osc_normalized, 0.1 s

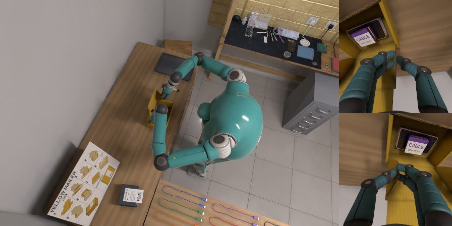R 473 -90 167, 34 11 -93, -28 96 2, 0, tips 0 -6 145, 12 10 147, -12 6 146. L 475 108 164, 32 -11 -94, 34 94 0, 0, tips 0 9 145, 12 -8 146, -12 -7 146. Base. Camera 199 719 1510, 12 -46 -88, -95 -32 4

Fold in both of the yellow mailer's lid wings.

[-0.014, -0.042, 0.000, 0.003, -0.009, 0.140, 0.98, 0.000, -0.011, 0.001, 0.000, 0.013, 0.000, 0.000, 0.007, -0.004, -0.020, 0.036, -0.001, -0.001, 0.000, -0.117, 0.94, 0.000, 0.013, 0.002, 0.000, -0.009, 0.001, 0.000, -0.010, 0.001, 0.000, 0.000, 0.000]
